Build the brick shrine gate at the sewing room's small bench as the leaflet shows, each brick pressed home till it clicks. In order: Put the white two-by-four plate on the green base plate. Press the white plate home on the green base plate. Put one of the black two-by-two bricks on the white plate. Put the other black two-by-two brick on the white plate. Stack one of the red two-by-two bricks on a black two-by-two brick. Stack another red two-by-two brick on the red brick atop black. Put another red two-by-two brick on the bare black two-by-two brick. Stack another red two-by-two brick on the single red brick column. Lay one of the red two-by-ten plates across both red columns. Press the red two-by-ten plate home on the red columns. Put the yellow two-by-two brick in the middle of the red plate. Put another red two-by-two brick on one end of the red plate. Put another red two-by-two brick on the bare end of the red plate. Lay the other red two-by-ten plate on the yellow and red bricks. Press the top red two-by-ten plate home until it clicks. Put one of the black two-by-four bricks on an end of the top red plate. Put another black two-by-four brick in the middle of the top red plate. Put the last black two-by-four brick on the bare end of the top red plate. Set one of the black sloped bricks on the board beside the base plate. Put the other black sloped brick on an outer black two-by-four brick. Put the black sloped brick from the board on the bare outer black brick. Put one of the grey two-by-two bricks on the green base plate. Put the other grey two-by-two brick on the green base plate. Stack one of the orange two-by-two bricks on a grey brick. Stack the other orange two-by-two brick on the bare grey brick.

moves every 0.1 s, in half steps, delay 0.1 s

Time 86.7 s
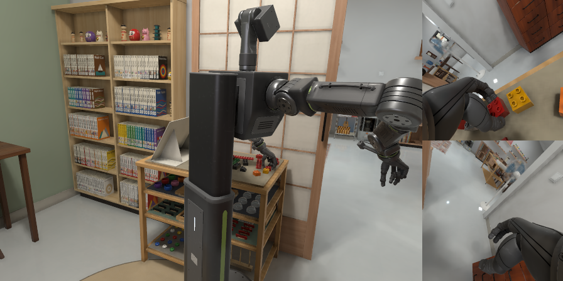C515 R663596482500600500591500541041t513512605i520566606m505566605r492534555l482533550e611519412 L588638628500600500402500521031t513483605i520438605m505439605r491467555l482468550e503557631

Lt500498500i500504500m500505500
Lt500495499i500501500m500502499
Lt501486497i499505499m500505498r500499498l500499499
Lt502478494i499508498m500508497r500500497l500500498
Lt502477493i499510497m500510496
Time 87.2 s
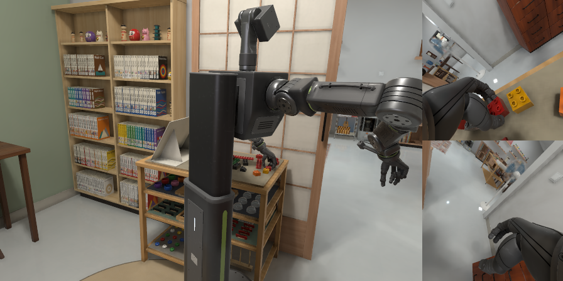C515 R663596482500600500591500541041t513512605i520566606m505566605r492534555l482533550e611519412 L588638628500600500402500521027t513480605i520440605m505441605r491466554l482467549e503557631

L498500500t502477493i499512497m499512496r500500498l501500498
L496490502500498500500r500500498l501499498
L492478507500494500500r500500498
L479468517500484500500r500500498l500500498
L464462528500474500500
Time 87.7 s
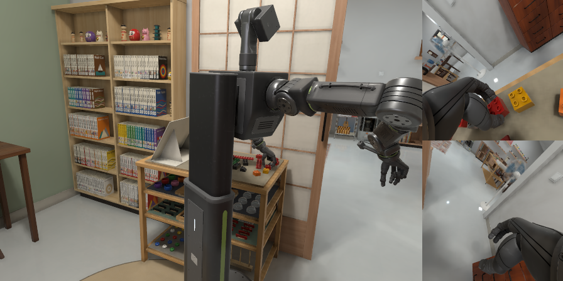C515 R663596482500600500591500541041t513512605i520566606m505566605r492534555l482533550e611519412 L587635630500600500402500517026t513480605i520441605m505441605r492466551l482467546e500555632

L452462537500466500500r500500498l500500498
L445468543498460500500
L443474544498458500500
L441480544500456500500t501477492r500499499l500499499
L441484544500456500500
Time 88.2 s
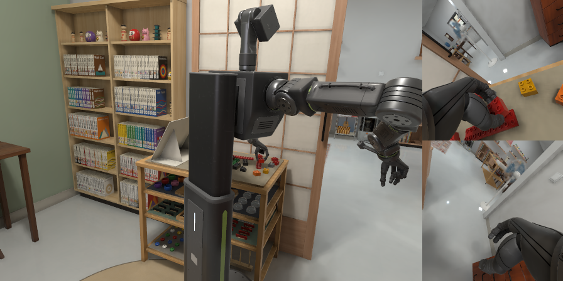C515 R663596482500600500591500541041t513512605i520566606m505566605r492534555l482533550e611519412 L575628638500600500401500488026t513480605i520441605m505441605r492466549l482466544e488548632

L443486544500456498500
L443488546500456498500
L441490546500456500500t502478493m500511496r500499499l500499499
L441494544500456500500
L441496544500454500500
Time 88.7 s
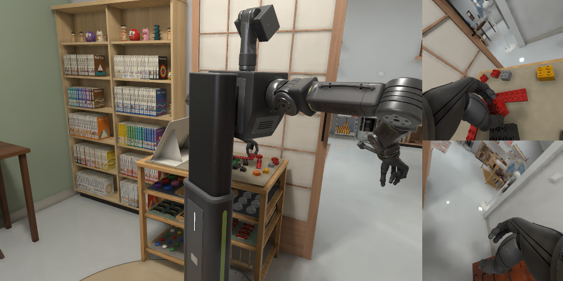C515 R663596482500600500591500541041t513512605i520566606m505566605r492534555l482533550e611519412 L563625648500600500410500456026t513480604i520441605m505441605r492465548l482465543e479542630

L441498544500454500500
L441498546500456500500
L441500544500456500500
L441502546500456500500
L441506544500456500500
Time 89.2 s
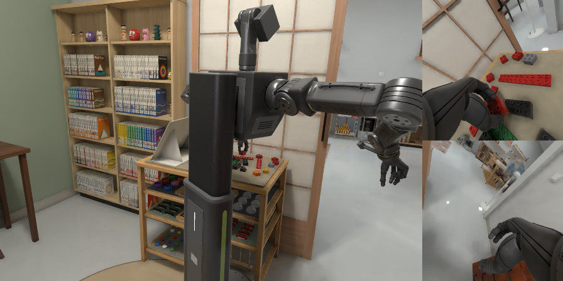C515 R663596482500600500591500541041t513512605i520566606m505566605r492534555l482533550e611519412 L550625658501600499430500429026t513480604i520441605m505441605r492465547l481465543e474537629

L443510544500456500500
L445516541500458500500
L451520539502464500500
L462524528502472500500
L477524519502482500500
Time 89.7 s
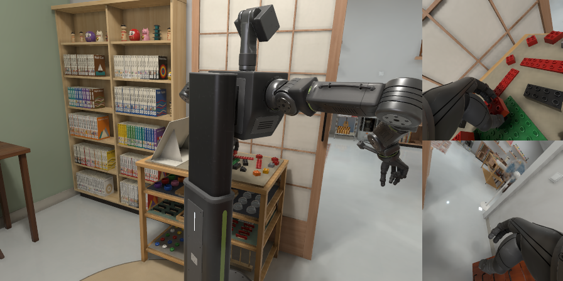C515 R662596482500600500591500541041t513512605i520566606m505566605r492534555l482533550e611519412 L539628667501600500453500412026t513480604i520441605m505441605r492465547l481465543e473536629

L488518507
hold
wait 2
L498502498
L498504498500502500500
L498508500
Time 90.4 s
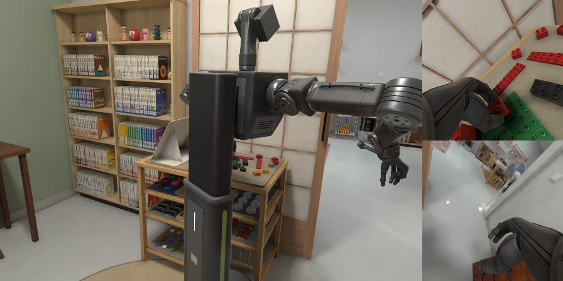C515 R662596482500600500591500541041t513512605i520566606m505566605r492534555l482533550e611519412 L537630668501600500457501410026t513480604i520441605m505441605r492465547l481465543e473538629

L498510500
L498510502
L498508502
L500506500
L502506498
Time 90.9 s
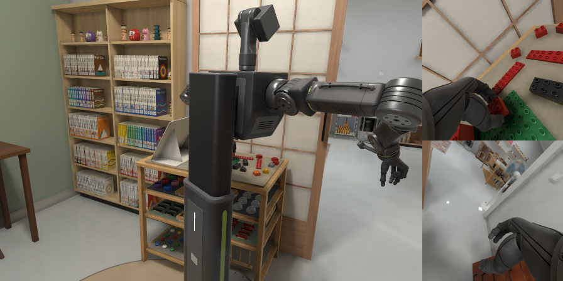C515 R662596482500600500591500541041t513512605i520566606m505566605r492534555l482533550e611519412 L537631669501600500456500410026t513480604i520441605m505441605r492465547l481465543e473539629

L502506502
L500506504
L496506504
L494506502
L494506498
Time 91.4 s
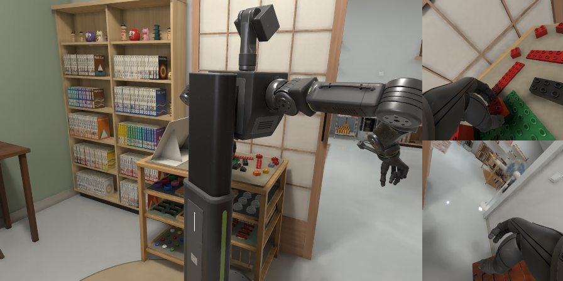C515 R663596482500600500591500541041t513512605i520566606m505566605r492533555l482533550e612519412 L537631669501600500456501410026t513481604i520442605m505442605r492465547l481465543e473539629

L496508496
L498512496
L500516498
L500520500
L498522500
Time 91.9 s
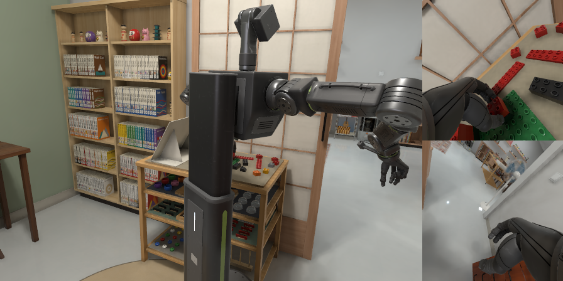C515 R662596482500600500591500541041t513512605i520566606m505566605r492534555l482533550e612519412 L537632669501600501456501410026t513480604i520442605m505442605r492465547l481465543e474540629

L498520500
hold
L498510500
L498502500
L498502500
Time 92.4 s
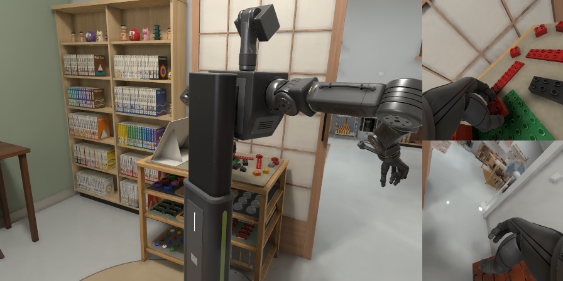C515 R663596481500600500591500541041t513512605i520566606m505566605r492534555l482533550e612519412 L537632669501600501456501410026t512480604i520442605m505442605r492465547l481465543e474540629

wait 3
Lt501488498i499505499m500505499
Lt500501500i500501500m500501500
Li500499500m500499500
Lt500501500i500498500m500498500
Lt500501500i500498500m500498500
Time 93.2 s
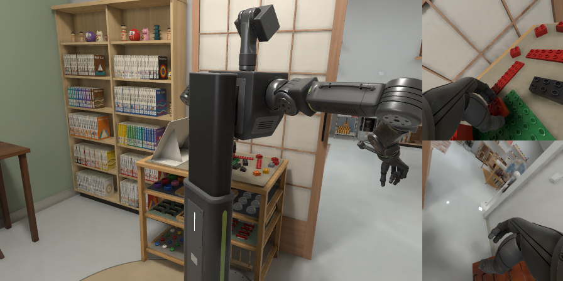C515 R663596482500600500591500541041t513512605i520566606m505566605r492534555l482533550e611519412 L537632669501600500456500410030t513483604i520440605m505440605r492465547l481465543e474540629

Lt500502500i500498500m500498500
hold
Lr500500501l500500501
L498494498t500504500i500496500m500496500r500501503l500501503
L498484498l501503504
L506466498r500501505l500501503
L522446495500502500500t500501500
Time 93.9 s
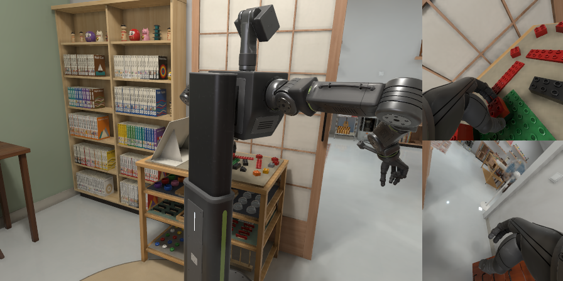C515 R663596482500600500591500541041t513512605i520566606m505566605r492534555l482533550e611519412 L537631668501600500456501410040t512487604i520435605m505435605r492466550l482467546e473538629

L549440489500504500500r500500504l500500501
L581450479500508500500l501501503
L606466475500510500500e537534510
L618480471500512500500e553550511
L622490474500512500500l500500501
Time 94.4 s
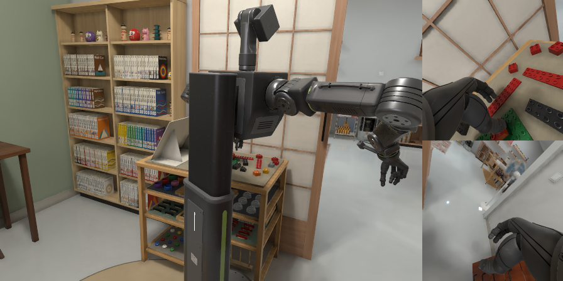C515 R662596482500600500591500541041t513512605i520566606m505566605r492534555l482533550e612519412 L552620665501600500452501412041t512488604i520434605m505434605r492466555l482467549e478541630

L624496472500512500500
L624502472500510500500
L624506470500510500500
L622512472500512500500
L622518472500512498500
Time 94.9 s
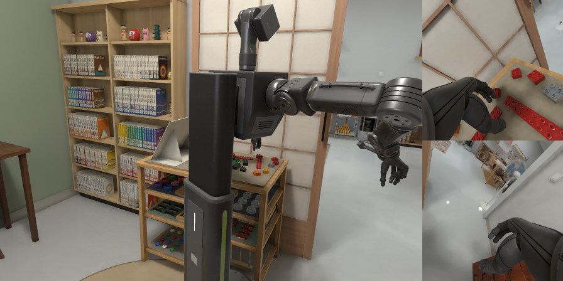C515 R663596482500600500591500541041t513512605i520566606m505566605r492534555l482533550e611519412 L580620660500600500445500417041t512488604i520434605m505434605r492466555l482467550e497556631

L616524473500510498500
L604530475502510498500
L581534481e579524483
L551534487
L526526494500502500500
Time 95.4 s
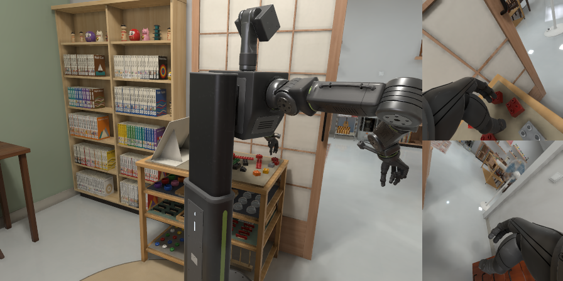C515 R663596482500600500591500541041t513512605i520566606m505566605r492534555l482533550e611519412 L603625655500600500439500421041t512488604i520434605m505434605r492466555l482467550e516564627

L508516497
L500508500
hold
hold
hold
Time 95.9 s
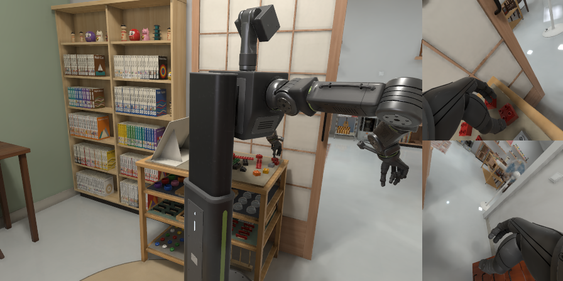C515 R663596482500600500591500541041t513512605i520566606m505566605r492534555l482533550e611519412 L605628654500600500438500421041t512488604i520434605m505434605r492466555l482467550e518564626

L498510500
L498522500
L498540500
L498550500
L498548500
L498538498
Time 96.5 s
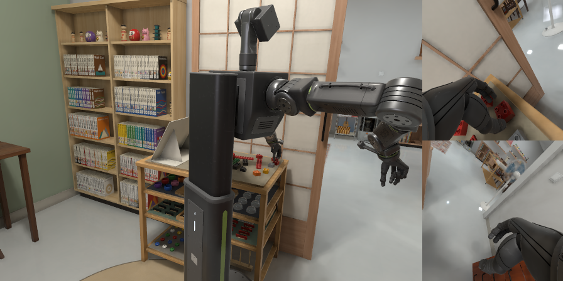C515 R663596482500600500591500541041t513512605i520566606m505566605r492534555l482533550e611519412 L605634655500600500438500421041t512488604i520434605m505434605r492466555l482467550e520567624

L498524498
hold
hold
Lt500497500i500503500m500503500
Lt500495500i500505500m500505500
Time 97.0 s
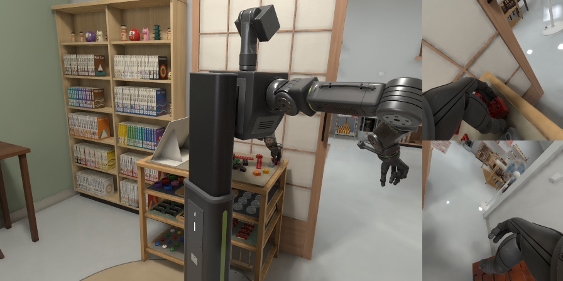C515 R663596482500600500591500541041t513512605i520566606m505566605r492534555l482533550e611519412 L605638654500600500438500421040t512487604i520435605m505435605r492466555l482467550e520569623

Lt500495500i500505500m500505500
Lt500495500i500505500m500505500
Lt500496500i500505500m500505500
Lt500501500i500505500m500505500
Lt501495499i500502499m500502499
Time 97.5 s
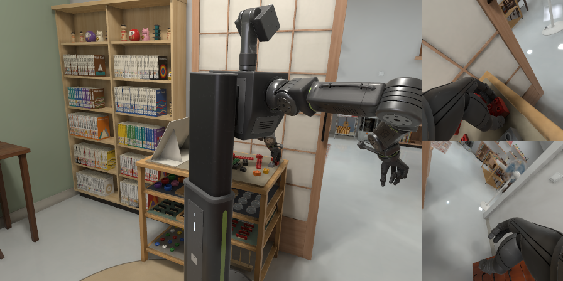C515 R663596482500600500591500541041t513512605i520566606m505566605r492534555l482533550e611519412 L605638654500600500438500421029t512483605i520442606m505442606r492466555l482467550e520569623

Lt501485497i499505499m500504498r500500498l500500498
Lt502476494i499508498m500507497l501500498
Lt502477493i499510497m500509496r500500497
L498498500t502478493i499513496m499512496l501500498
L496488502r500500498
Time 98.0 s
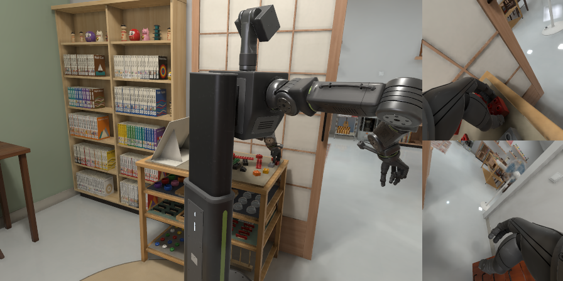C515 R663596482500600500591500541041t513512605i520566606m505566605r492534555l482533550e611519412 L605638654500600500438500421026t513480604i520442605m505441605r492466552l483467548e520569623

L488474503r500500498l500500498
L461456510500498498500t502477493i498512497m500511496r500500498l500500498
L431444516500494498500
L402442522500490498500r500500498l500499498
L382448525500488500500
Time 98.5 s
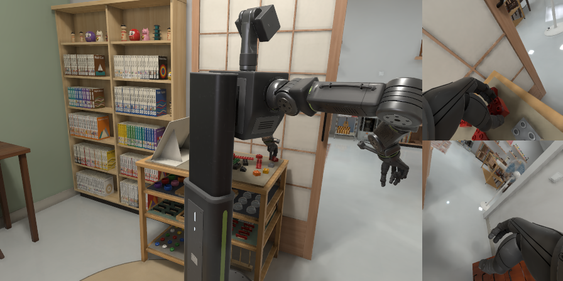C515 R663596482500600500591500541041t513512605i520566606m505566605r492534555l482533550e611519412 L595629656501600500441501420026t513481604i520442605m505442605r492466550l482467545e509564627

L372458526500488500500e390432527
L368468528498488500500r499499499l500499499
L364476527498488500500
L362482529498488502500
L360490529500488502500
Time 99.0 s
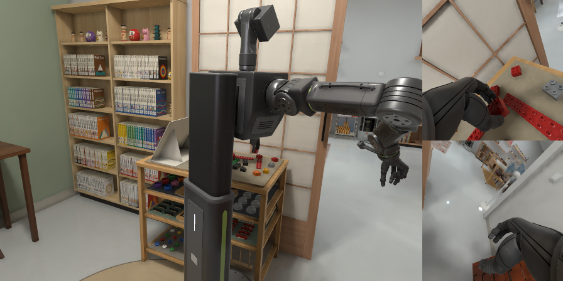C515 R663596482500600500591500541041t513512605i520566606m505566605r492533555l482533550e611519412 L567621662501600500448501414026t513481604i519442605m505442605r491465548l482465543e485549631

L362496529500486500500r500499499l500499499
L370508526500486500500
L384516523498488500500
L415524517
L445526511500496500500
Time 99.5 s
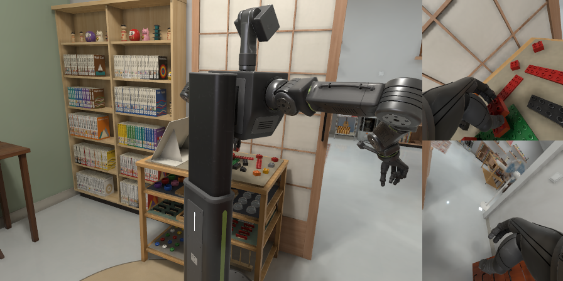C515 R662596482500600500591500541041t513512605i520566606m505566605r492534555l482533550e611519412 L540623668501600500456501410026t513481604i519442605m505442605r491465547l482464542e472534629

L474522504
hold
hold
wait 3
L498502498500502500500
L498504498
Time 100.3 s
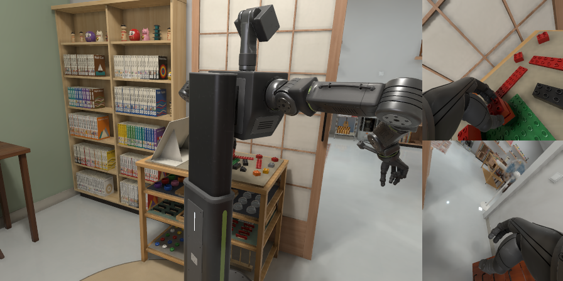C515 R662596482500600500591500541041t513512605i520566606m505566605r492533555l482533550e611519412 L537625668501600500457501410026t513481604i519442605m505442605r491465547l482464542e472534629

L498506500
L498508502
L498508502
L500506500
L502504498
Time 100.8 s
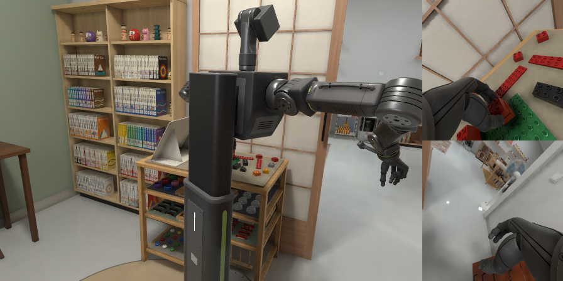C515 R662596482500600500591500541041t513512605i520566606m505566605r492533555l482533550e611519412 L537626669501600500456501410026t513481604i519442605m505442605r491465547l482464542e472535629

L502504500
L500504502
L496504502
L494504500
L494504498
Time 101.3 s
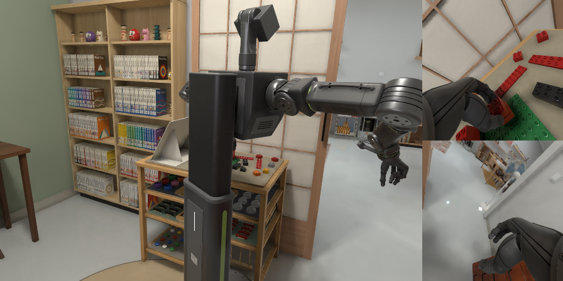C515 R662596482500600500591500541041t513512605i520566606m505566605r492534555l482533550e612519412 L537627669501600500456501410026t512481604i519442605m505442605r491465547l482464542e472535629

L496506496
L498510496
L500514498
L500518498
L498520498
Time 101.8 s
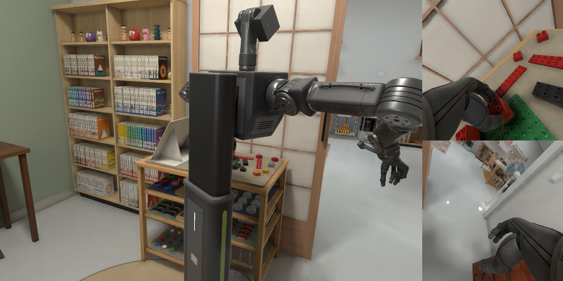C515 R662596482500600500591500541041t513512605i520566606m505566605r492534555l482533550e612519412 L537627669502600500456501410026t512481604i519442605m505442605r491465547l482464542e472536629

L498518500
hold
L498508498
L498500498
L498500498
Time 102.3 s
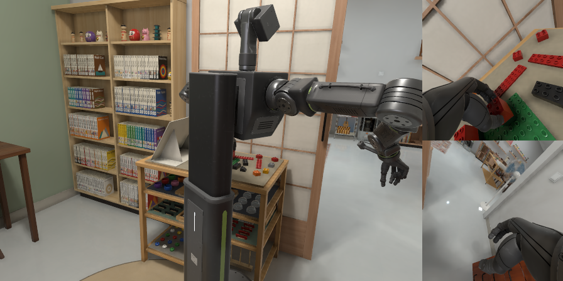C515 R663596482500600500591500541041t513512605i520566606m505566605r492533555l482533550e612519412 L537627669501600500456501410026t512481604i519442605m505442605r491465547l482464542e473536629

L498500498
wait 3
Lt501483496i500509498m500508498r500499500
Lt500494499i500503499m500503499r500499500
Lt500501500i500499500m500499500r500501500
Lt500501500i499499500m500499500r500501500
Lt500501500i499498500m500498500
Lt500502500i500498500m500498500
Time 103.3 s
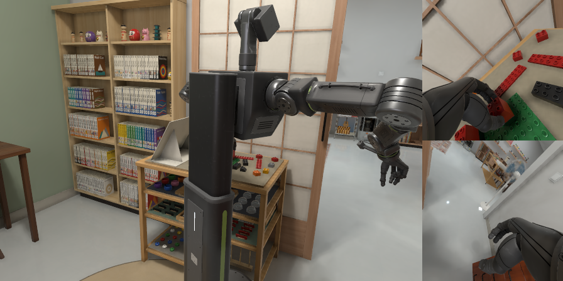C515 R662596482500600500591500541041t513512605i520566606m505566605r492533555l482533550e611519412 L537627668501600500456501410032t512484605i519439605m505439605r492465547l482464542e472535629

Li500498500
hold
L498500500t500502500i500498500m500498500r500500501l500501503
L498492500t500504500i500496500m500496500r500501505l501503503
L498482500t500503500m500496500l500501504
L500464498l501502503
L500452498r500500502
L500452500r500500502l501501502
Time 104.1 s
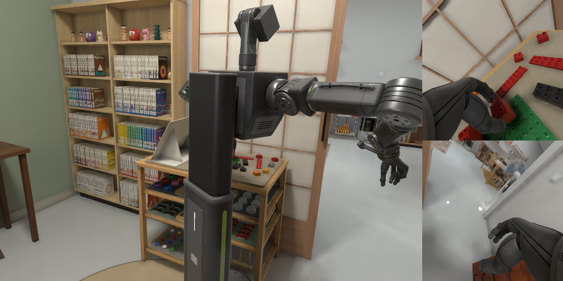C515 R662596482500600500591500541041t513512605i520566606m505566605r492533555l482533550e611519412 L537623669501600500456501410040t512487605i519434605m506434605r492466552l482467547e471531629

L498464498
L498480498r500500502
Ll500500501
Lr500500502
Lr500500501
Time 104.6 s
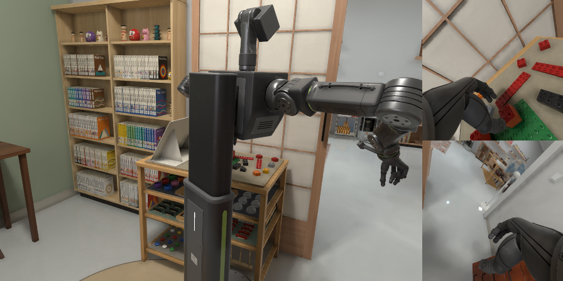C515 R662596482500600500591500541041t513512605i520566606m505566605r492533555l482533550e611519412 L537617669501600500456501410041t512488605i519434605m506434605r492466555l482468549e470528628

Ll500499501
hold
Lt501502501i500496501m499504498
Lt501509501i498489501m499517489
Lt500517500i495482500m499527473
Lt500519498i495482497m500522466
Lt500514498i495489497m501511474
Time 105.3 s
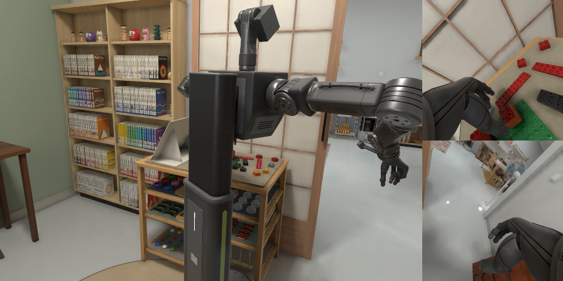C515 R662596482500600500591500541041t513512605i520566606m505566605r492534555l482533550e611519412 L537617669501600500456501410053t512504605i515415606m504461579r492466555l482467550e470528628

hold
Lm501502494
Li500498499m500500495
hold
hold
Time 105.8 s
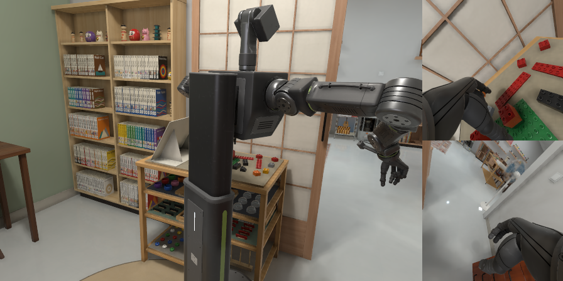C515 R662596482500600500591500541041t513512605i520566606m505566605r492533555l482533550e611519412 L537617669501600500456501410059t513510603i513414605m505463563r492466555l482467550e470528628

hold
Lt500498501i500501500
L506498502t500491500i500506499
L513498509500496500500t500487496i500511491
L531504524500492500500t500488494i500510489
L548516537500488500500i500509487
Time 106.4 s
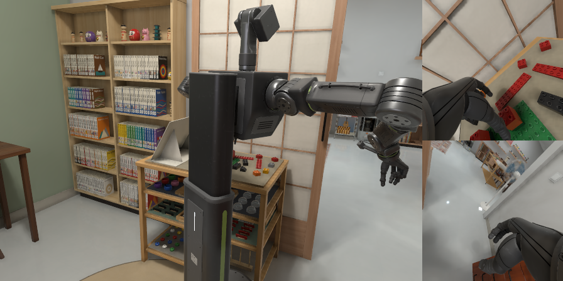C515 R662596482500600500591500541041t513512605i520566606m505566605r492533555l482533550e611519412 L539616670501600500457500410043t512500602i513426601m505463562r492466555l482467550e470528629

L563534546500486502500i500502494
L571548549500484502500i500503497
L561560544502486502500t499505489i500503499
L548562533502488500500t499500488e564568502
L529554520502492500500
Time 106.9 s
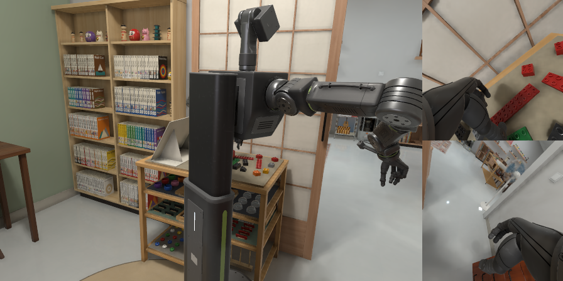C515 R663596482500600500591500541041t513512605i520566606m505566605r492533555l482533550e611519412 L552625680500600499467499406033t513494597i513433591m505463562r492466555l482467550e481546630

L515540511t500496495
Lt500496497
L500510500t500498500i500502500
Lt500495500i501506499m500500498r500500498l500500498
Lt500498500i500499500m500501500r499500500l500501500
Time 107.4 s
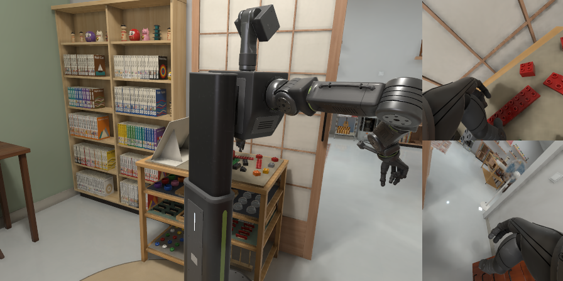C515 R662596482500600500591500541041t513512605i520566606m505566605r492533555l482533550e611519412 L555631682500600500469500405026t513488591i513436591m505463562r492466555l482467550e488553630

Lm500500501r500500501l500500501
L500504498r500500501l500500501
L504512498i500499500
L510524495
L516546493
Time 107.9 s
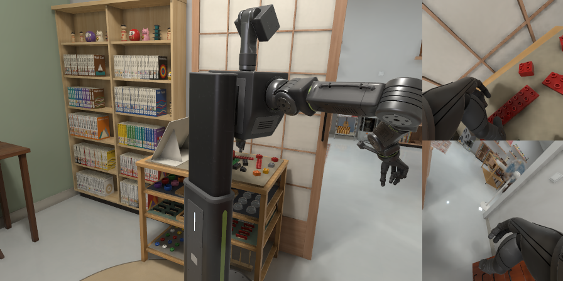C515 R662596482500600500591500541041t513512605i520566606m505566605r492533555l482533550e611519412 L556633681500600500469500405026t513487591i513434591m505463563r492466556l482467550e489554630

L518564493
L514564493
L508550497
L502530498
hold
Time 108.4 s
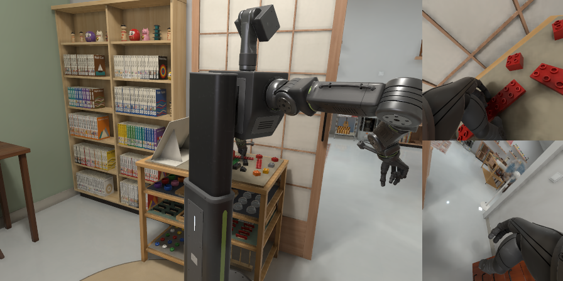C515 R663596482500600500591500541041t513512605i520566606m505566605r492533555l482533550e611519412 L558644680500600500469500405026t513487590i513434591m505463563r492466556l482467550e494561627

Lt501497500i500503501
Lt501495500i500505501
hold
hold
Li500505500
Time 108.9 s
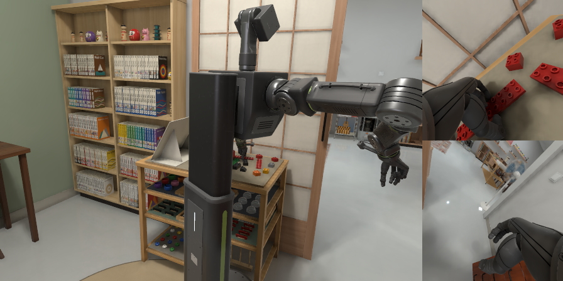C515 R663596482500600500591500541041t513512605i520566606m505566605r492533555l482533550e612519412 L559644681500600501469501405021t513483590i513435591m505463563r492466556l482467550e495562627

hold
Lt500504500
hold
hold
Li501504501
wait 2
Li500504501
Lt500501500i500501500
Lt500495500i501506499m500500498r500500498l501500498
Lt501491498i502510497m500500497
